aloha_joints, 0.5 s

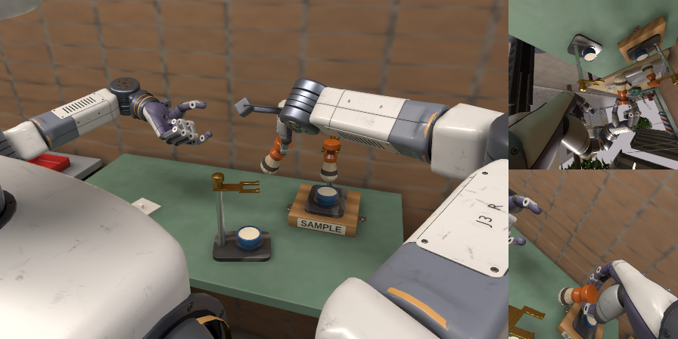R joints 101 23 -99 93 48 -44 68, 663 54 259, 33 24 -91, 82 41 40, 30, tips 16 23 124, 23 69 126, 5 68 125, -10 42 56, -22 42 51. L joints 66 52 -55 68 146 -86 120, 602 221 297, 13 -92 36, 31 39 87, 31, tips 15 -15 124, 15 -79 125, 6 -44 69, -10 -41 61, -22 -39 55. Torso joints 683. Base. Camera -16 -255 584, 77 44 -47, 49 -87 -1
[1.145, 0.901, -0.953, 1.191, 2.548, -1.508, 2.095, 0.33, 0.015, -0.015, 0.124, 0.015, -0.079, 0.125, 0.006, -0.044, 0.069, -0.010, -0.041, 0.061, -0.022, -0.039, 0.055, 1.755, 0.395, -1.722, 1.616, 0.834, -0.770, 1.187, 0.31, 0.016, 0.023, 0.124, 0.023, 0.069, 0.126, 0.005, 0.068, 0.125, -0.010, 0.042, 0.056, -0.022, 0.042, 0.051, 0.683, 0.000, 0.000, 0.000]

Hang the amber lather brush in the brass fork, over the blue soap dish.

[0.992, 1.105, -0.909, 1.391, 2.630, -1.485, 2.031, 0.34, 0.015, -0.014, 0.124, 0.015, -0.079, 0.125, 0.006, -0.044, 0.074, -0.010, -0.041, 0.065, -0.022, -0.039, 0.059, 1.797, 0.266, -1.815, 1.514, 1.276, -0.949, 0.937, 0.16, 0.016, 0.050, 0.115, 0.021, 0.053, 0.121, 0.005, 0.054, 0.120, -0.010, 0.043, 0.055, -0.021, 0.041, 0.052, 0.682, 0.000, 0.000, 0.000]
